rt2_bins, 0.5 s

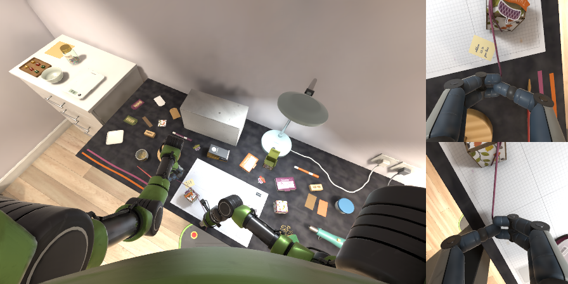R 213 17 46, 16 13 -98, 64 -77 0, 0, tips 0 -3 128, 12 2 131, -12 2 131. L 400 192 47, -15 -14 -98, -69 72 0, 0, tips 0 3 128, 12 -2 131, -12 -1 131. Base. Head 0 62. Camera 97 0 1015, 47 0 -88, 0 -100 0

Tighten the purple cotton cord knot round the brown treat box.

0 127 129 128 128 128 129 255 128 124 132 128 132 132 128 133 132 128 128 128 128 128 128 255 128 132 131 128 124 131 128 124 131 128 128 128 128 128
